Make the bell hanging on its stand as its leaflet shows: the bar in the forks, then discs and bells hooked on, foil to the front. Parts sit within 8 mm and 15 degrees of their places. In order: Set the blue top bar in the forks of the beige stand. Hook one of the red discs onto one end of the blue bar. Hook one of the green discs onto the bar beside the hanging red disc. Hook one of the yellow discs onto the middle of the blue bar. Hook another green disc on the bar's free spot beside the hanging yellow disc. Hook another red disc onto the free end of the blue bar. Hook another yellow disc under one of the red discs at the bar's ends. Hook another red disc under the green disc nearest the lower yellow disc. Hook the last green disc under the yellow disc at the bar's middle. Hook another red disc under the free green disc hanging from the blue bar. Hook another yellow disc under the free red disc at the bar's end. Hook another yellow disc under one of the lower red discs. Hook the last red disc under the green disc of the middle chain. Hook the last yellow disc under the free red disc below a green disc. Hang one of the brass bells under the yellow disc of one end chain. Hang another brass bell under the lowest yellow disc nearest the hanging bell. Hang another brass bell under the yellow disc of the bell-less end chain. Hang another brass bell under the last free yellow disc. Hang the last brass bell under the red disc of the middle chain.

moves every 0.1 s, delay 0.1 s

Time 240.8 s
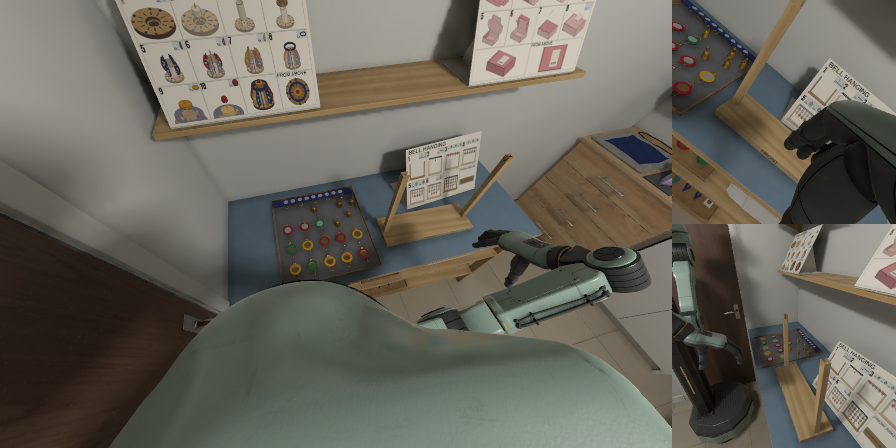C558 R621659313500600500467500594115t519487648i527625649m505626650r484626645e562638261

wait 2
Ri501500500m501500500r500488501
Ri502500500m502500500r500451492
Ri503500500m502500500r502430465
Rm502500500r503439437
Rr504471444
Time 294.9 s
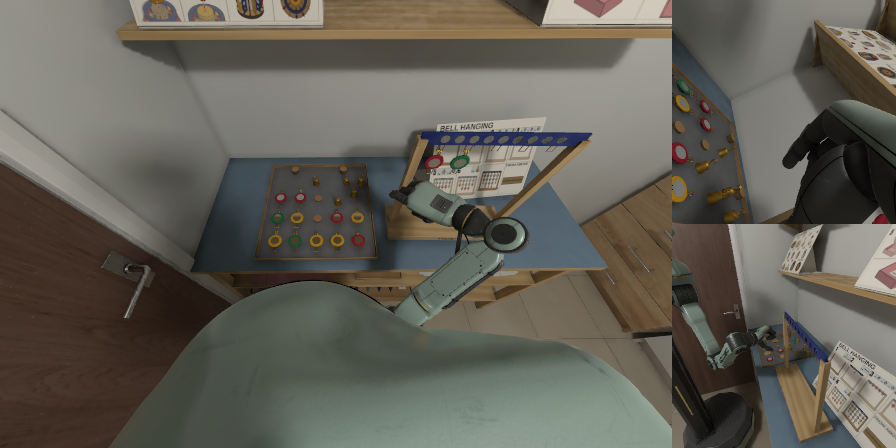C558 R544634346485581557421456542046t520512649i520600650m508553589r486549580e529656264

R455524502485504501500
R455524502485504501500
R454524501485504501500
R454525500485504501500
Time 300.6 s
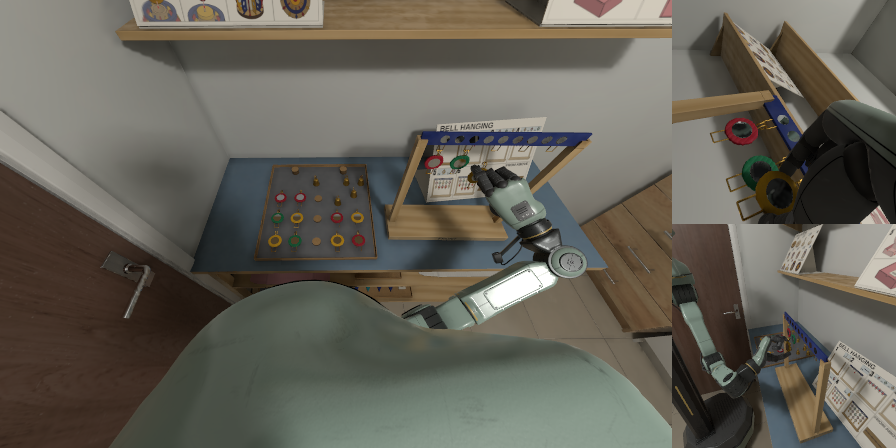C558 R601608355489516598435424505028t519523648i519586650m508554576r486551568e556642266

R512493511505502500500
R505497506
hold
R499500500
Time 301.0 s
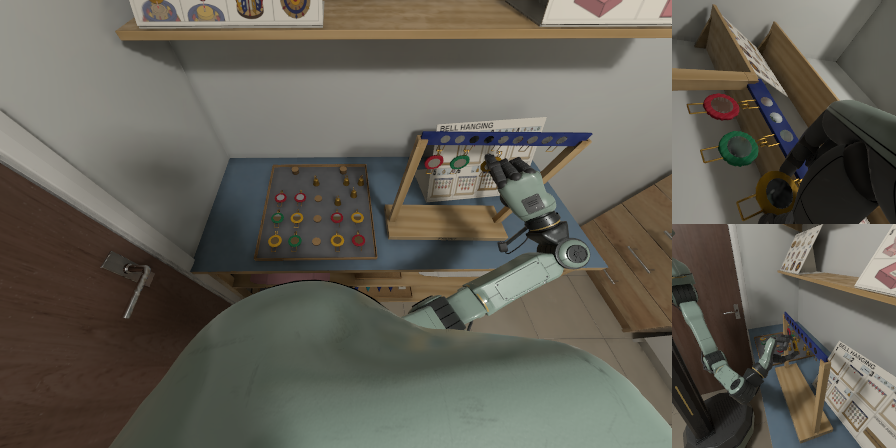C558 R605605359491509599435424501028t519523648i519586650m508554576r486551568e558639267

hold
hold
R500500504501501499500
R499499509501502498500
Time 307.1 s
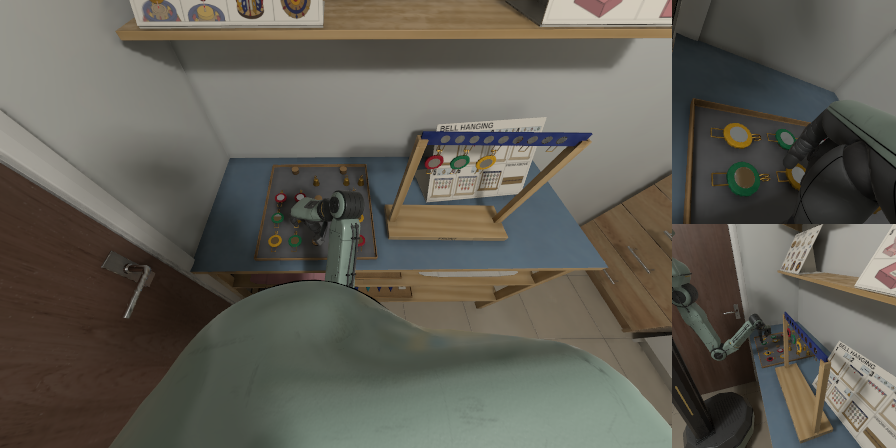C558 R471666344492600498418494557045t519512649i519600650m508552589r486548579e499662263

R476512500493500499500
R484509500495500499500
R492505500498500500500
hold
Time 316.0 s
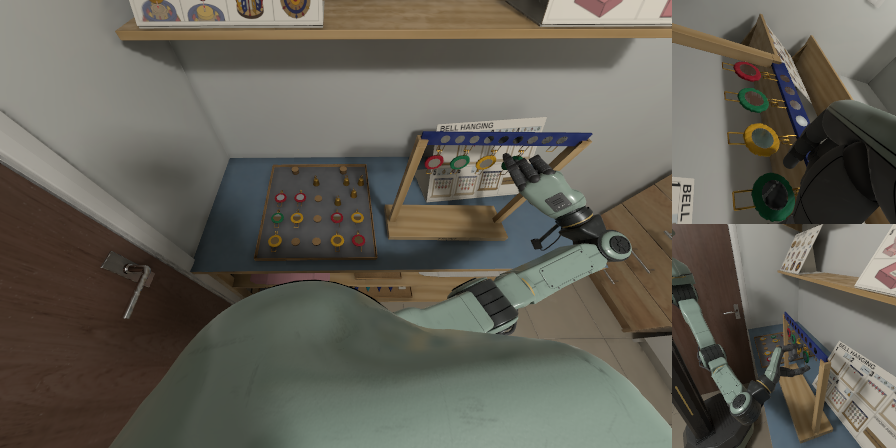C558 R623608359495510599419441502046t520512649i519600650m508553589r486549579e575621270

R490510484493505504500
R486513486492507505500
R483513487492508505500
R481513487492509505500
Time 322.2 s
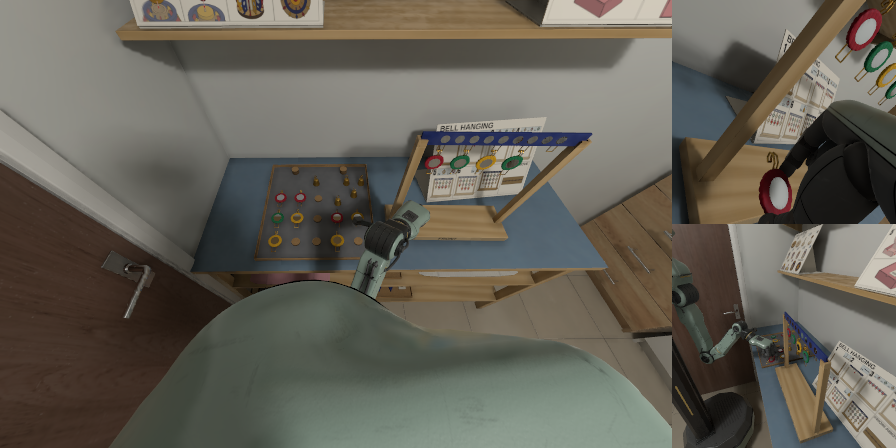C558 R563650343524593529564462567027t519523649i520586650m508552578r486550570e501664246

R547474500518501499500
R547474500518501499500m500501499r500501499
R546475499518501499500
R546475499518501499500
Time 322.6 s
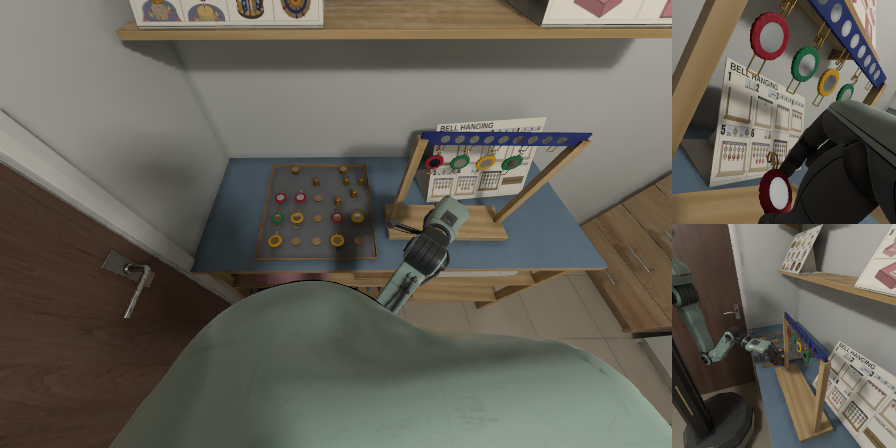C558 R584638344525582552564446554028t519523649i520586650m508554576r486551568e507664248

R547475500518502499500
R547475501518502499500
R547476503518501499500
R547477505518500499500
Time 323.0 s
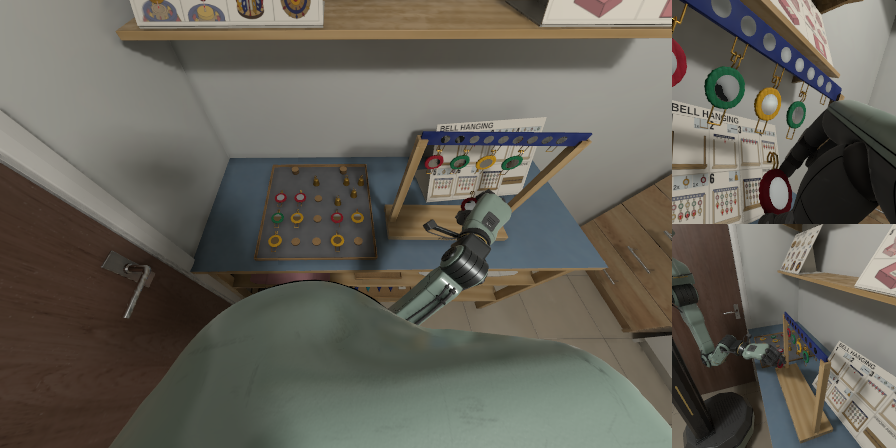C558 R604626344526565571565433537028t519523649i520586650m508554576r486552568e517662252

R546478509518500499500
R546478512518500499500
R544479516518501499500
R541479517517501500500
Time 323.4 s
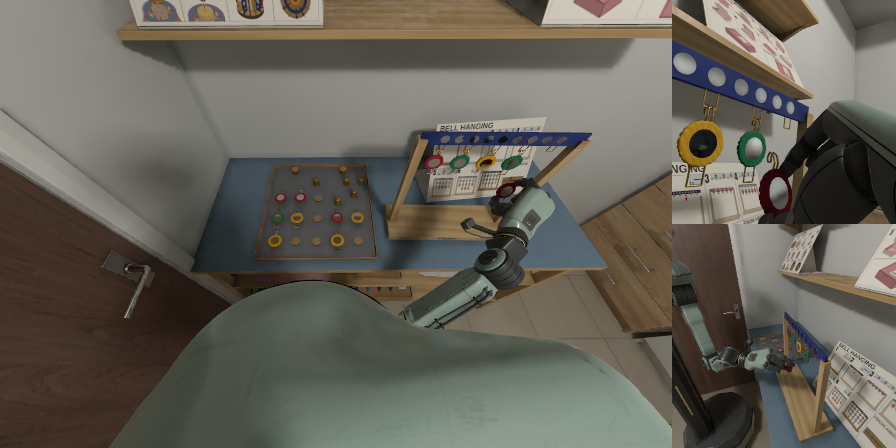C558 R627614350526540588564424516028t519523649i520586650m508554576r486552568e530657257

R534481517514501500500
R527484516511502500500
R517489514508501501500
R510493512505501501500
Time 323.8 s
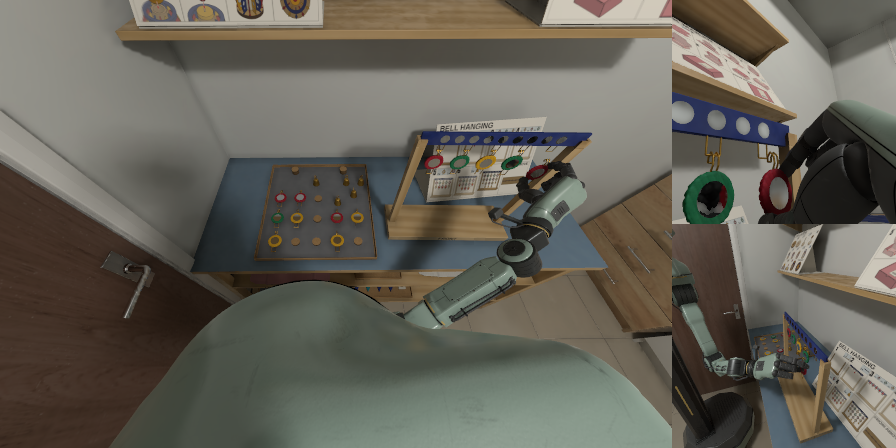C558 R639606356527526593564423502028t519523649i520586650m508554576r486552568e540652263

R504496508
hold
R499500501
hold
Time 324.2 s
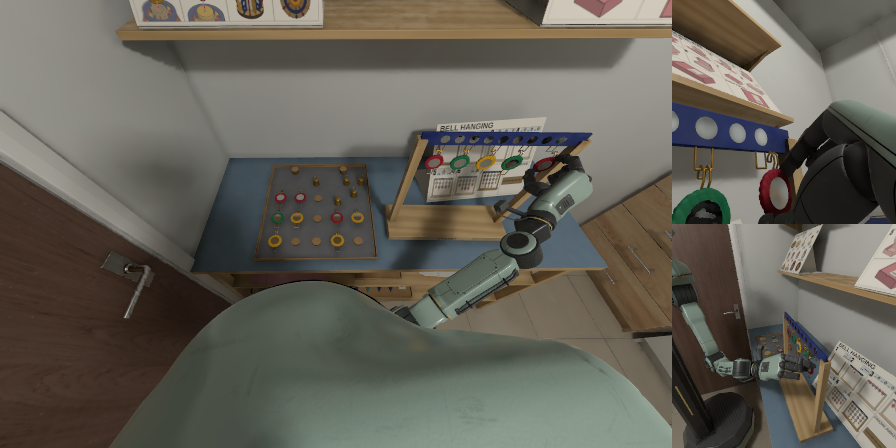C558 R641605358527523593565424500028t519523649i520586650m508554576r486552568e541651264

hold
hold
R500500505501501501500
R501500509502501502500
R501500510
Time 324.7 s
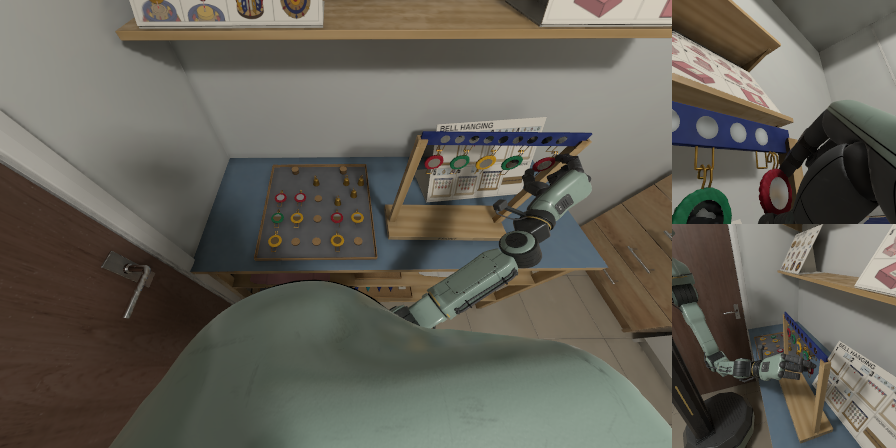C558 R641605361528522593566425498028t519523649i520586650m508554576r486552568e541651265

R501500508
R500501505
R499502503
R499504502
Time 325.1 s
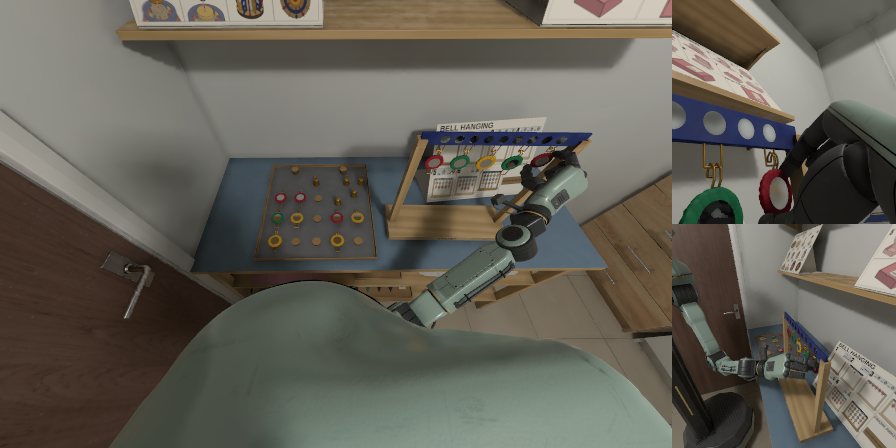C558 R641605363528522593566425498028t519523649i520586650m508554576r486552568e541651266

R500506501
R500506500
R500504499
R500502499
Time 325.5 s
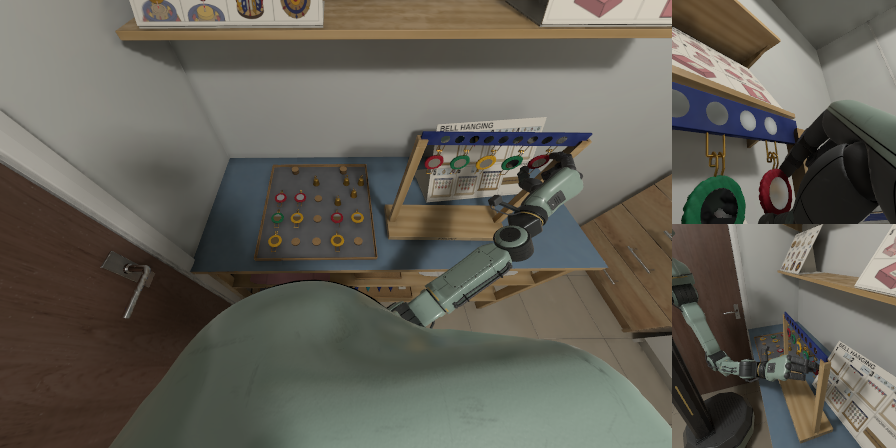C558 R641607363528522593566425498028t519523649i520586650m508554576r486552568e540651266

hold
hold
Rt501506499i500494499
Rt500499500i500499500
Ri500501500
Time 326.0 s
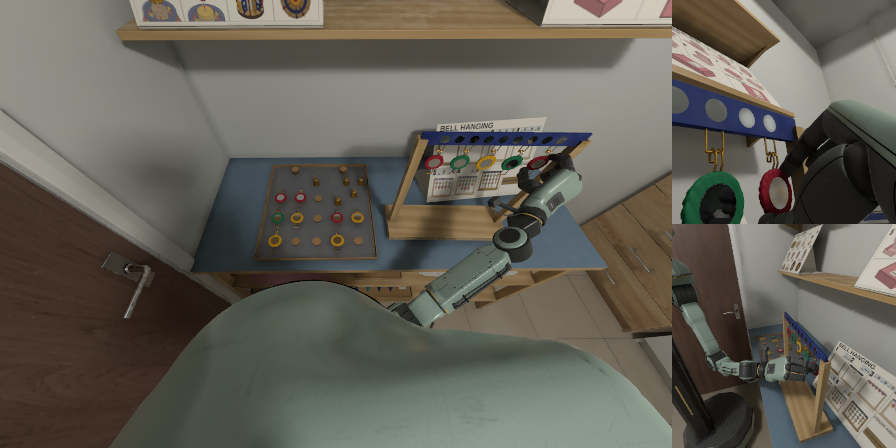C558 R641608363528522593566425498029t519523649i520586650m508554576r486552568e540651266

hold
Rt500499500i500501500
Ri500501500
Rt500495500i500505500m500500501r500500501
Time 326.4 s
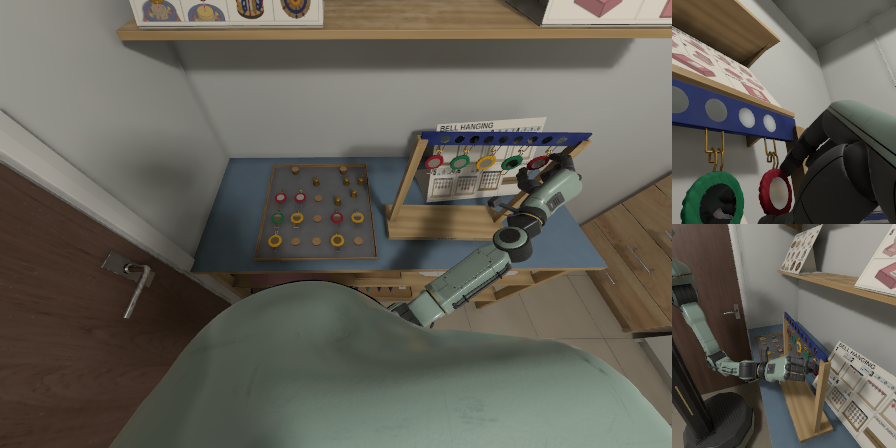C558 R641608363528522593566425498032t519521649i520589650m508554576r486552568e540651266

Rt500493500i500510500m500499506r500498505
Rt500490500i500511500m500499507r500497508
Rt500494500m500500507r500497508
Rm499500507r500499506
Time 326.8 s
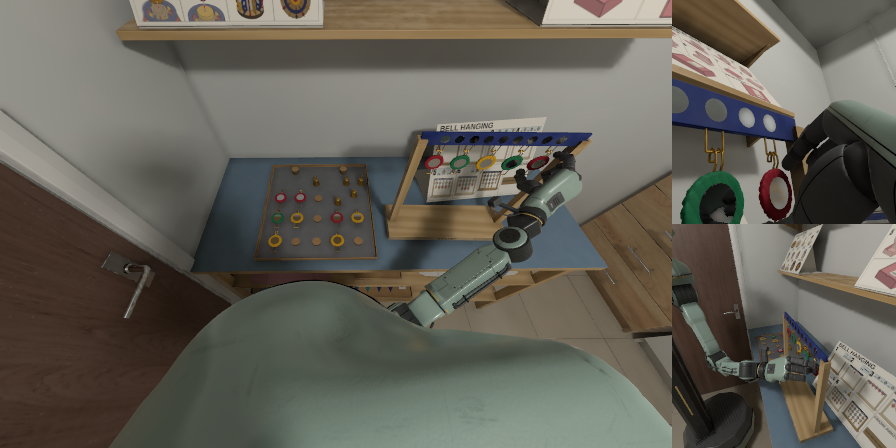C558 R641608363528522593566425498046t519512649i520599651m508553583r486549575e540651266

Rm499499506r500500504
Rt500501500m500499505r500500503
R500500499t500501500
R500500494m500500501
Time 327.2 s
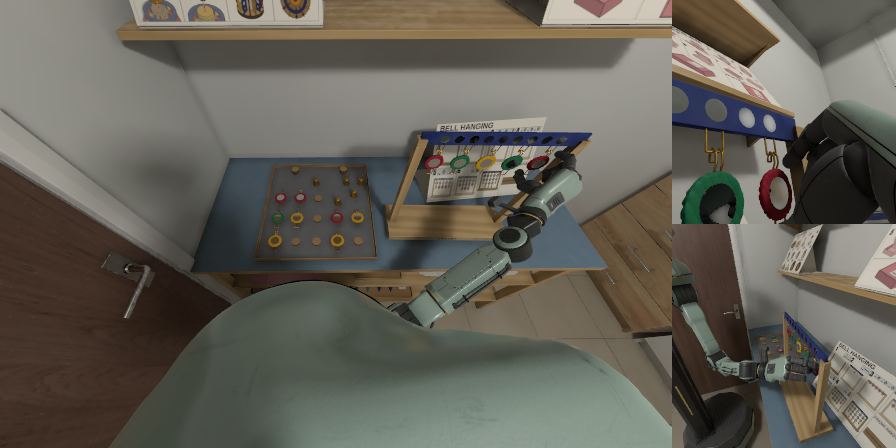C558 R641608363528522593566425498045t519512649i520600650m508552589r486548579e540651266

R499500486
R490502482498498499500
R476507482495494499500
R463510484493490498500
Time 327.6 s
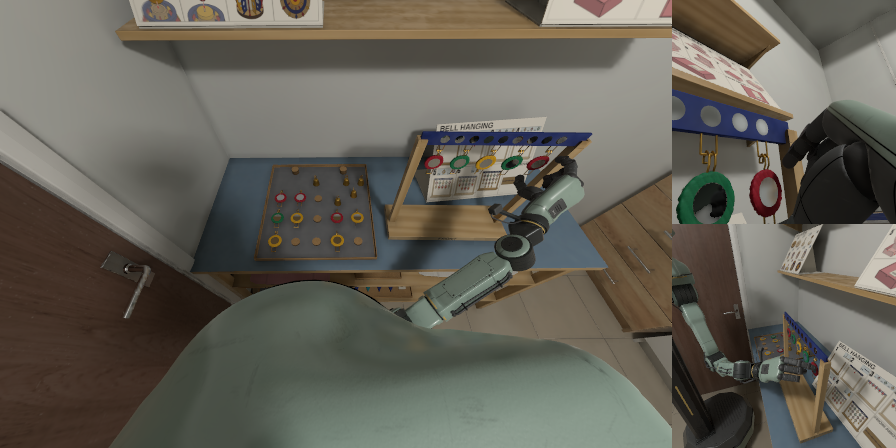C558 R636609356525525594565424503045t519512649i520600650m508552589r486548580e537654261

R456512485492488498500
R453512486492487498500
R452512487492487498500
R452512487491486497500
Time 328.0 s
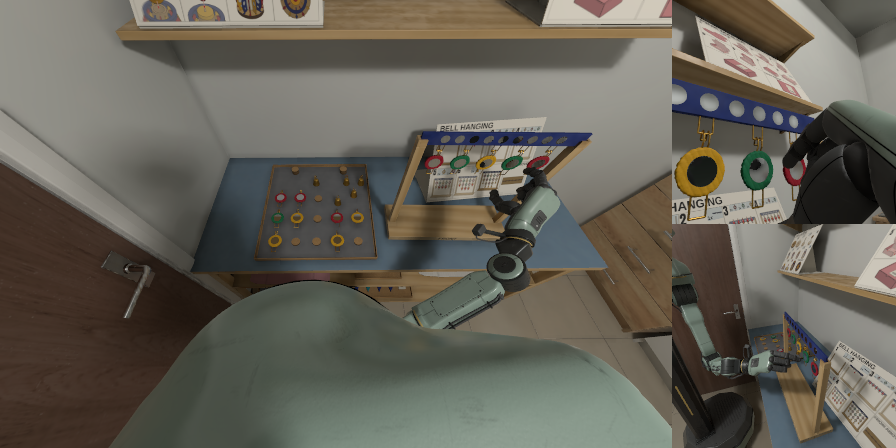C558 R616615350510536593560424523045t519512649i520600650m508552589r486548580e527659254

R452512488491486498500
R451512490491486498500
R451513492491485498500
R451513494491485498500
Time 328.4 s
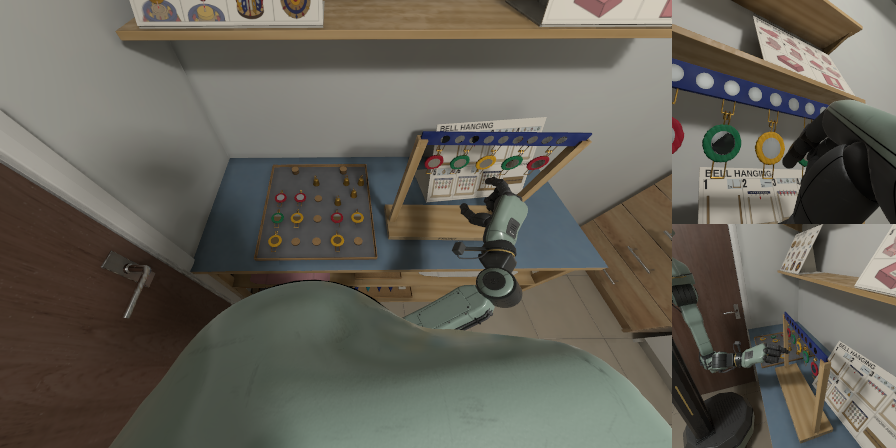C558 R594621345493548587551426545045t519512649i520600650m508552589r486548580e519662249

R451514495491485498500
R450515497491485498500
R451515499491485498500
R451515500491485498500
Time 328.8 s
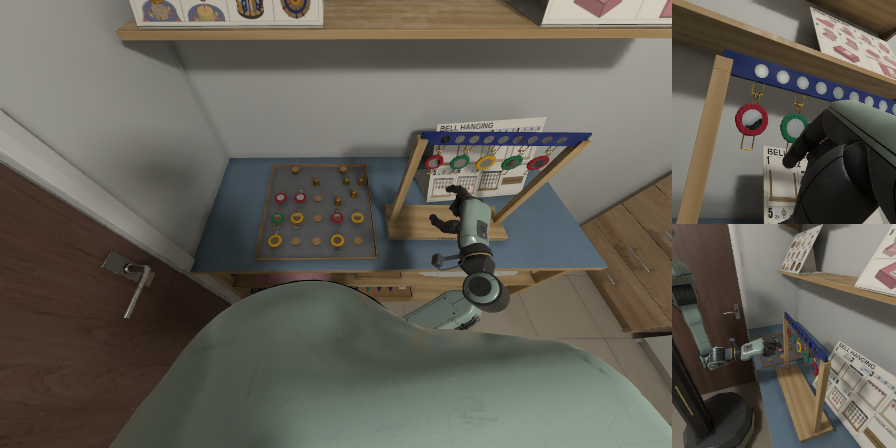C558 R571628343478560577537432563045t519512649i520600650m508552589r486548580e513663247

R451515501492485498500
R451515502492485498500
R450515503491485498500
R450515503491485498500
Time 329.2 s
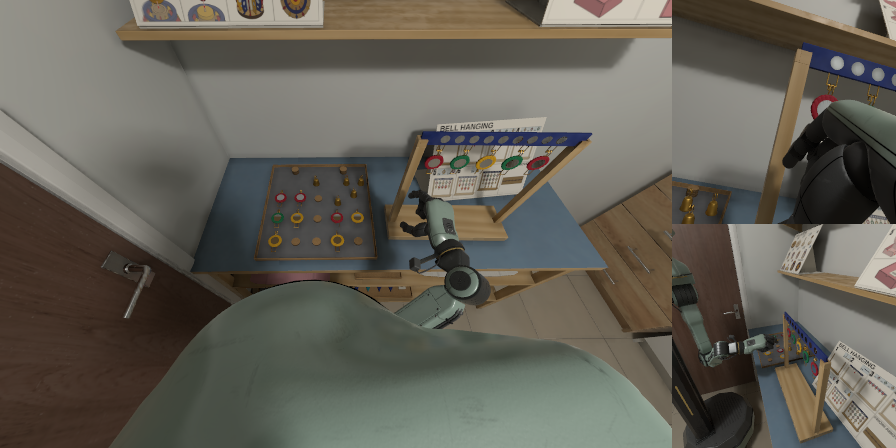C558 R546636343464571561517441579045t519512649i520600650m508552589r486548580e508664246

R450515502492485498500
R450515502492486497500
R449515503492486497500
R449515503492485498500
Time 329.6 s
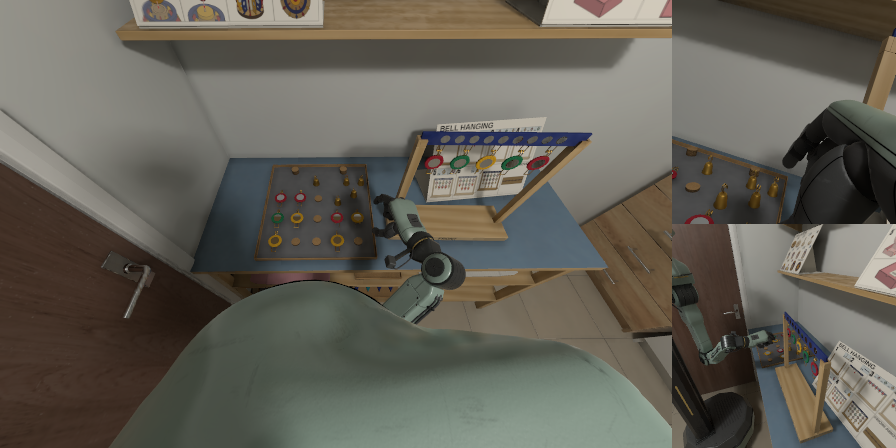C558 R524643343457579543497451587045t519512649i520600650m508552589r486548580e504664245

R450516502491485498500
R450516502491485498500
R449515502492486498500
R449515503492486497500
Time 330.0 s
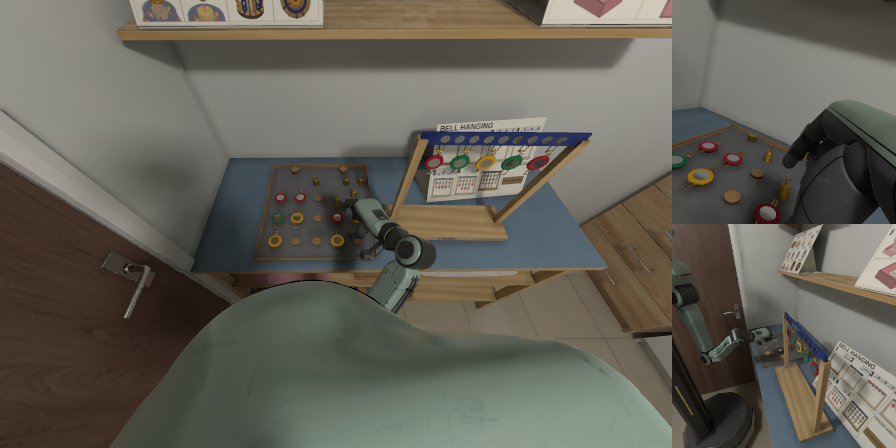C558 R504650343453585525479462590045t519512649i520600650m508552589r486548580e502664246

R449516503492485497500
R449516504491485498500
R449516505491485498500
R449517506491485497500
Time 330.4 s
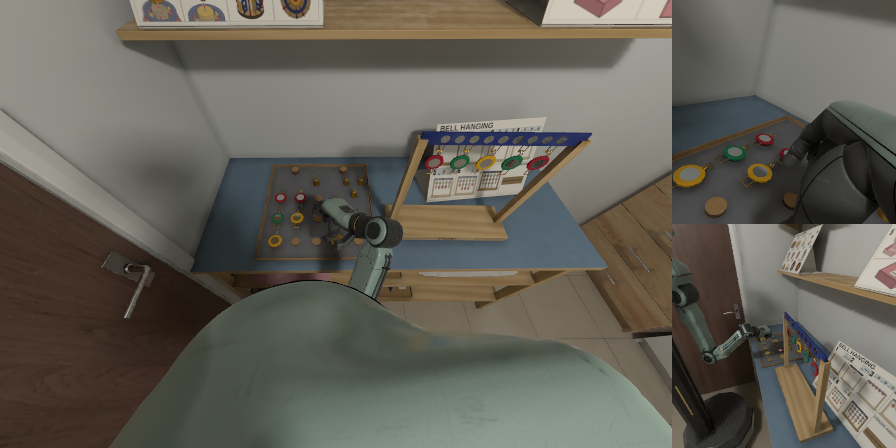C558 R482657343454589503458476587045t519512649i520600650m508552589r486548580e501664251

R448517507491485497500
R448516506491485497500
R449516505491485497500
R454515504492487497500
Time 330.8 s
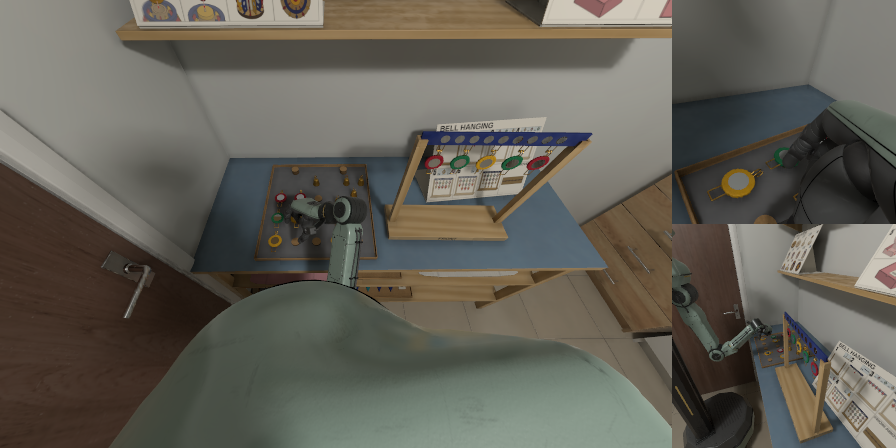C558 R460665345461590480438491578045t519512649i520600650m508552589r486548580e499662262

R460513502494489497500
R469511501495491498500
R478509501497493499500
R487506500498496500500
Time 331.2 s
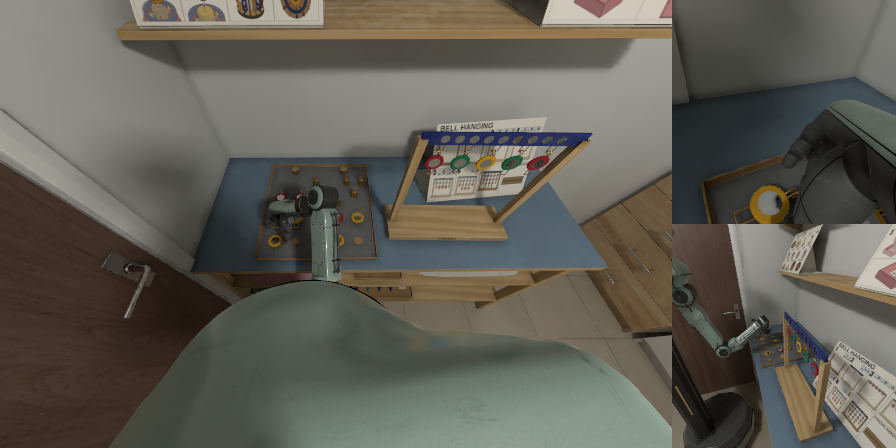C558 R447670344469589467427500568045t519512649i520600650m508552589r486548580e495660270

R495503500
R499501500500500500500
hold
hold
R499510500t500504500i499498500
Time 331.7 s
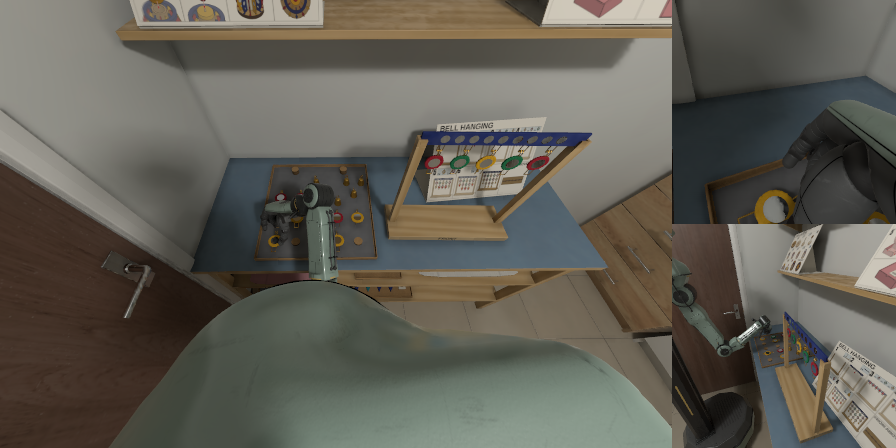C558 R445671345469589466426500567045t519512649i520600650m508552589r486548580e495660270

R499519500t500505500i499497500
R499521500t500505500
R500519501t500504500i500497500
R500514500t500504500i500496500
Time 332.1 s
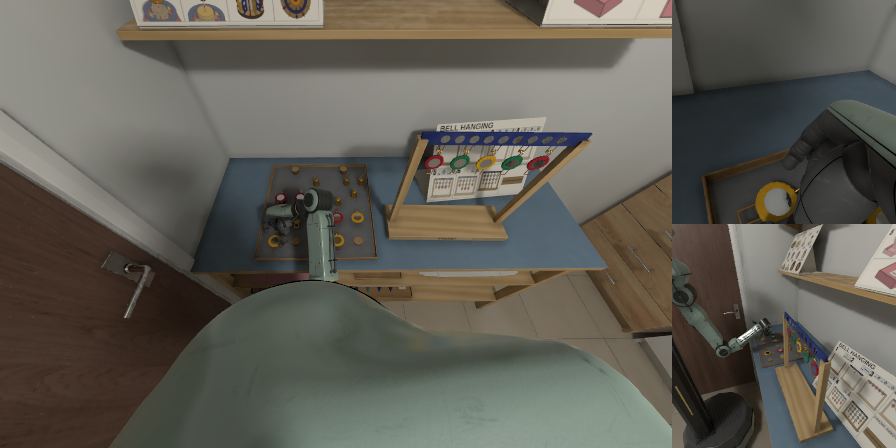C558 R445678345469589466426500567039t519517649i519598650m508552589r486548580e495661267

R500508500t500504500i500496500
R500503500t500504500i500495500
Rt500503500i500494499
Rt500504500i500493500
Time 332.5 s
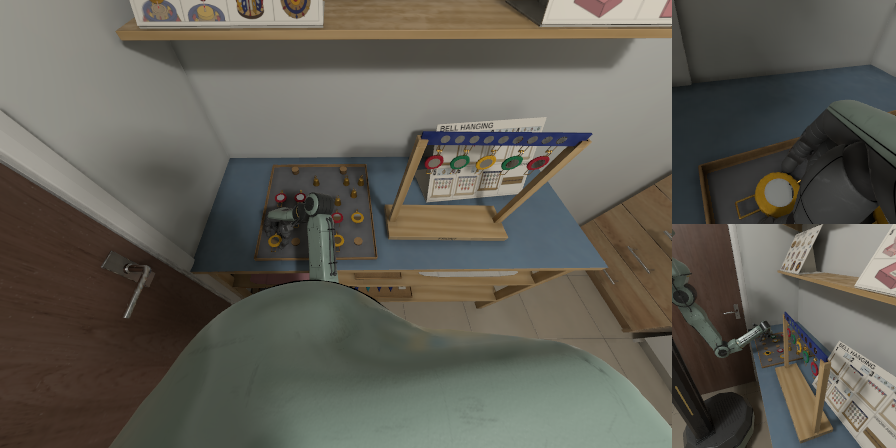C558 R445681345469589466426500567033t519521649i519593651m508552589r486548580e495661266

Rt500504500i500494500
Rt500504500i500495500
Rt500501500i500497500
R500499500t500505499i501493499m500500499r500500499
R500490499t500509498i501489498m500500496r500500496
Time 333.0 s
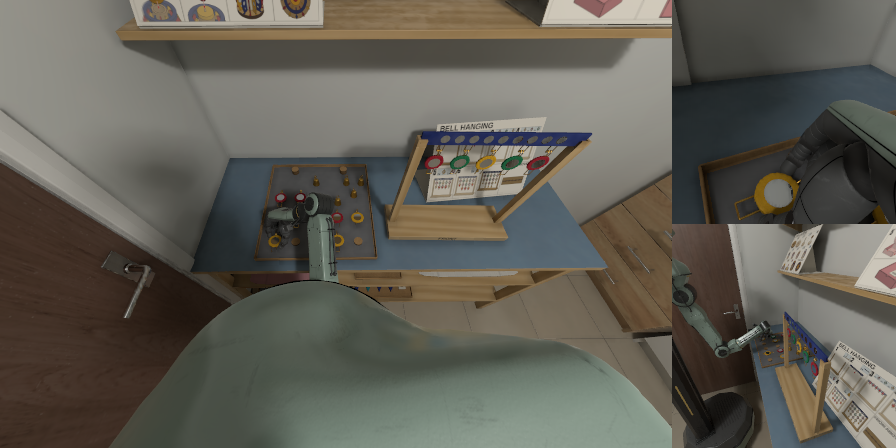C558 R445681345469589466426500567029t520522649i519588650m508552589r486548579e495661266

R503479499502500501500t501512498i502487497
R518476499508499501500m500500496r500500496
R535477498513499501500t501513498m500500496r500500497
R545479497514499501500m500500496r500500497
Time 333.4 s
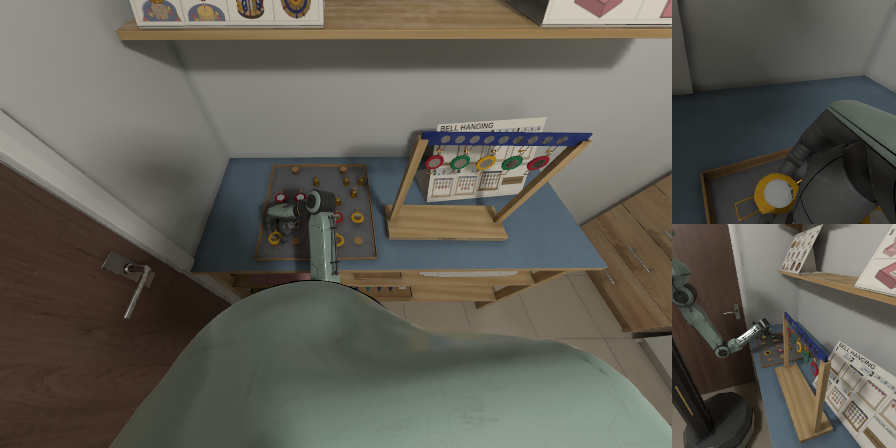C558 R451673345469591473426494567027t520523649i520586650m508552584r486548575e497661265

R549482498514500501500m500500496r500501497
R550484499514500501500m500500496r500501497
R550484499514499501500
R550484499514499501500m500500497r500501497
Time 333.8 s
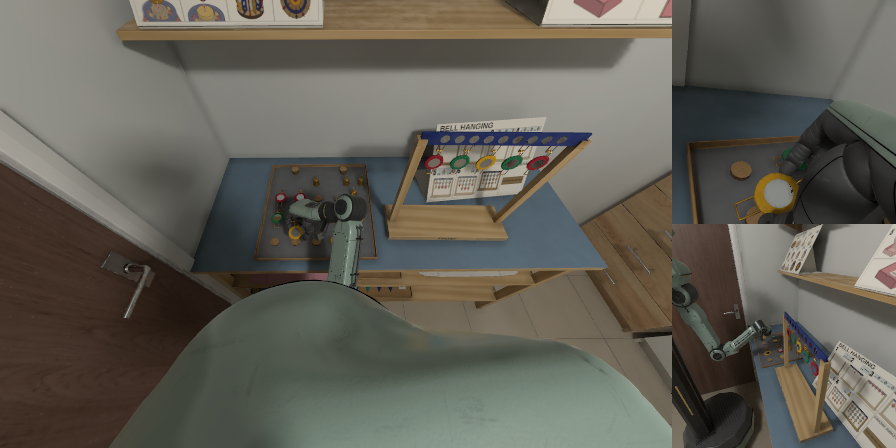C558 R472665345466594495426477563027t520523649i520586650m508552579r486549571e502662260

R551484500514500500500
R551484500514500500500m500501498r500501498
R550483500514500500500
R550483499515500499500m500501499r500502499
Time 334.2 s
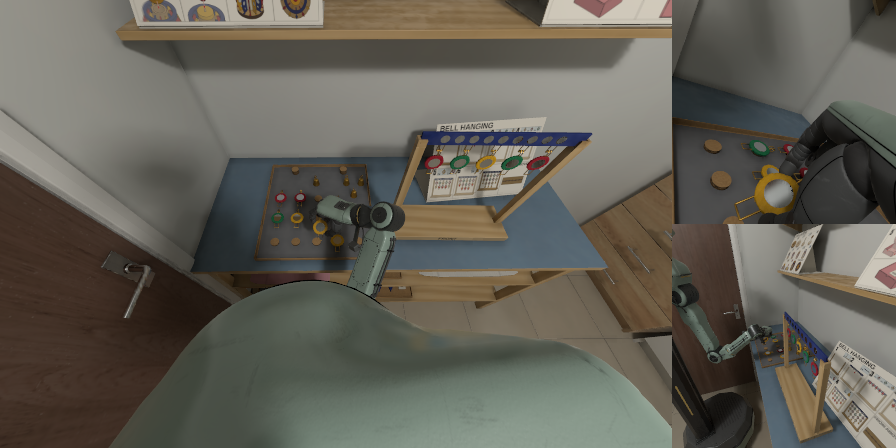C558 R494657346465592516427463557027t520523649i520586650m508553577r486550569e508662259

R550483499515500499500
R550483498515500499500
R549483497516501499500
R549484497516501499500
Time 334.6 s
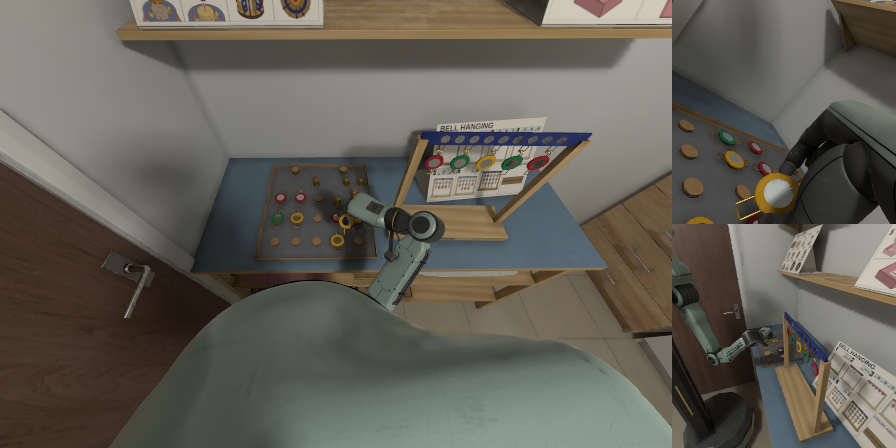C558 R516649346466586537426451546028t520523649i520586650m508554576r486552568e515661259

R550484497515501499500
R551485496515502499500
R551485495515502499500
R550485495515502499500
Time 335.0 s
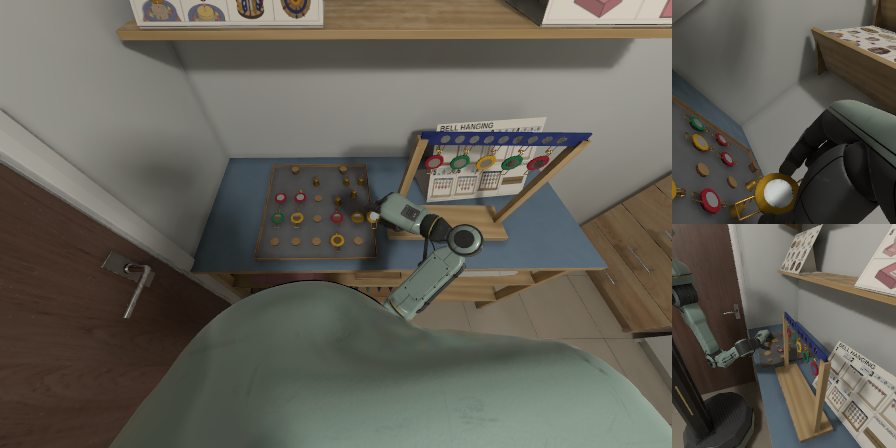C558 R540640345467573560427440533028t520523649i520586650m508554576r486552568e525659260

R550485497516502500500
R549485501517502500500
R546485505518502500500
R538485511518501500500
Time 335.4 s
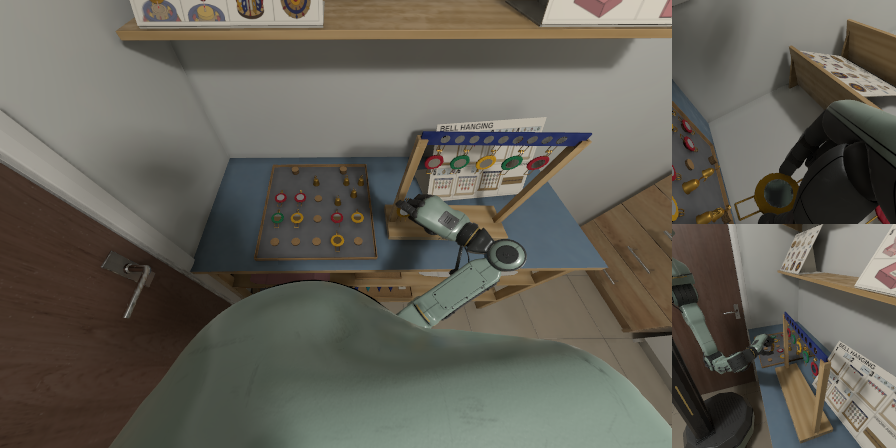C558 R559634345469558575428434521028t520523649i520586650m508554576r486552568e536654261

R529485517517501500500
R518487523514501499500t502513498i501489498
R508490525511501499500
R502494522508501499500
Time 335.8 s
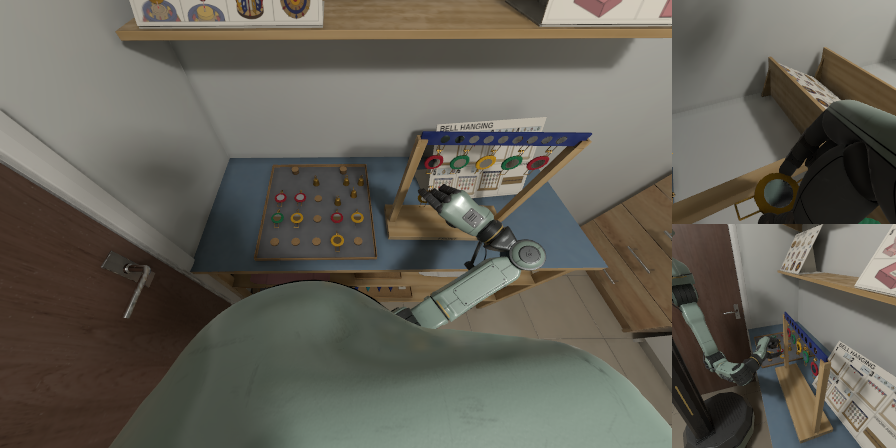C558 R570626355469537588428431504028t520523649i520586650m508554576r486552568e543650265

R499497516505500499500
R499498508
hold
R500500500500501500500
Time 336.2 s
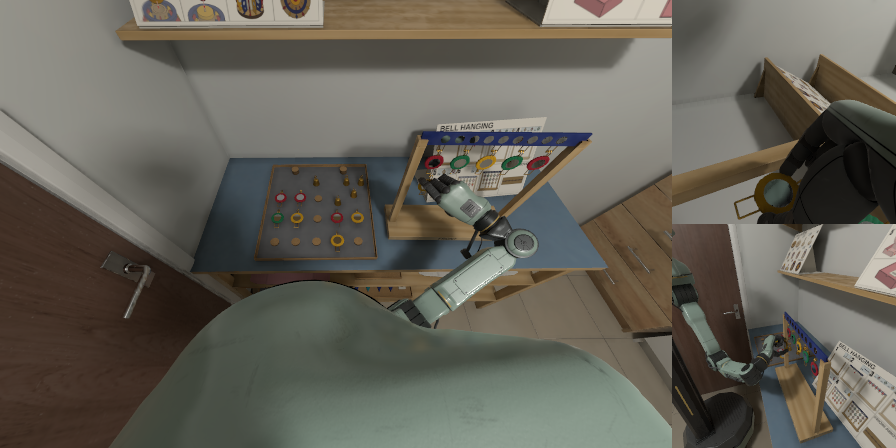C558 R570625360469533589427431500028t520523649i520586650m508554576r486552568e543649268

hold
R499499500
R499499504
R499499508501501499500
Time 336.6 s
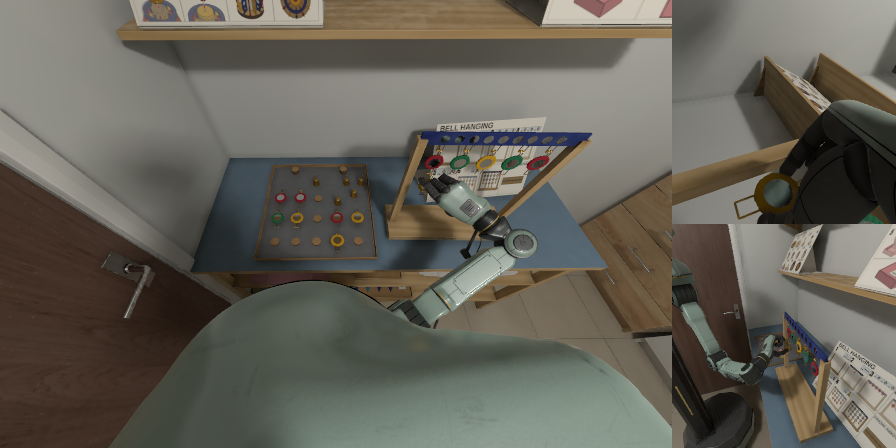C558 R570625360470533589427431501028t520523649i520586650m508554576r486552568e543649268

R500500509
R500500508
R500500505
R500502503
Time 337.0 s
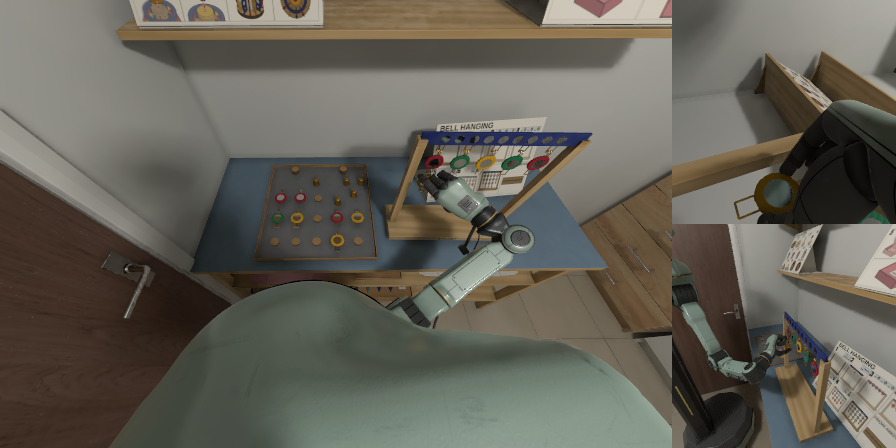C558 R570625363470533590427432501028t520523649i520586650m508554576r486552568e543648269

R500504501
R500506500
R500506500
R500505500
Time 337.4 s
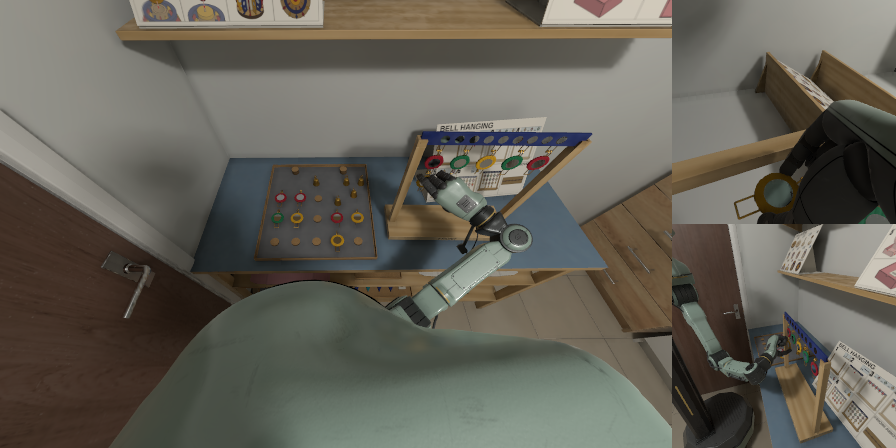C558 R570627364471533590427432501028t520523649i520586650m508554576r486552568e543649269

hold
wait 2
Rt500506499i500494499
Rt500499500i500499500
Ri500501500
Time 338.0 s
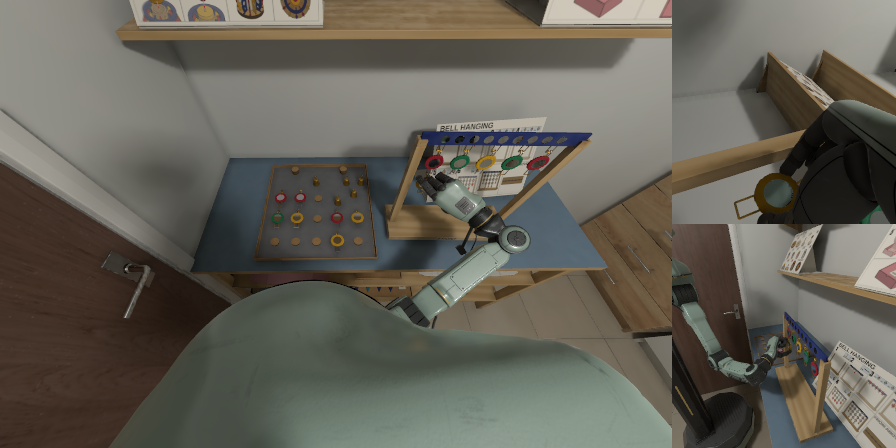C558 R570628364471533590427432501029t520522649i519587650m508554576r486552568e543649269

hold
Rt501500500i500501500
Rt500499500i500501500
Rt500495500i500505500m500500501r500500501
Rt499491500i500510500m500499506r500498505
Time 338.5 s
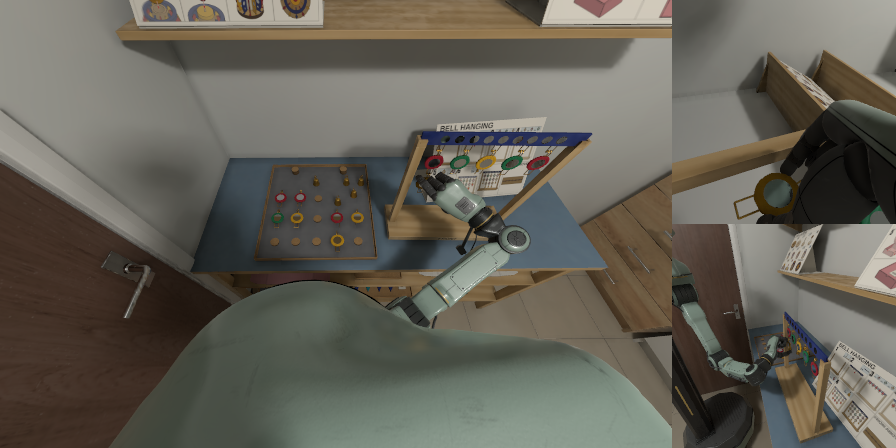C558 R570628364471533590427432501033t521520649i519589650m508554576r486552568e543649269

Rt499491500i500511500m500500507r500499506
Rt499495500m500500507r500499506
Rm500500507r500499506
Rm500499506r500498505
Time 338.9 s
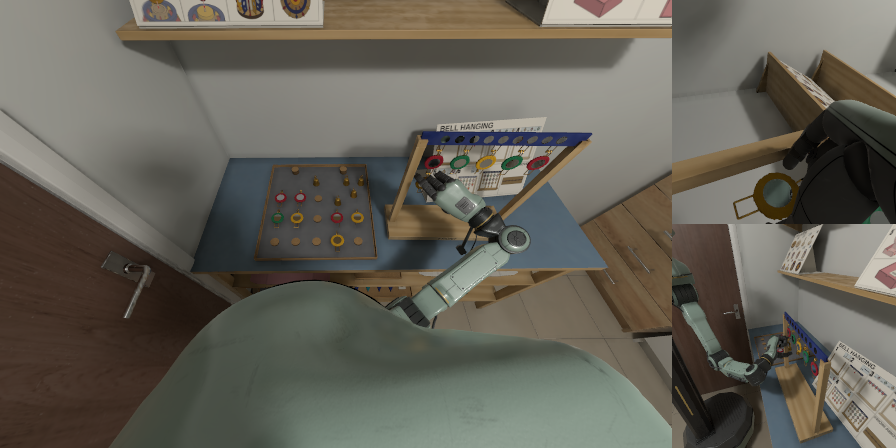C558 R570628364471533590427432501045t520512649i519600650m508553584r486551574e543649269

Rr500498504
R500500499m500500502
R500500494
R499500487m500500501r500500501
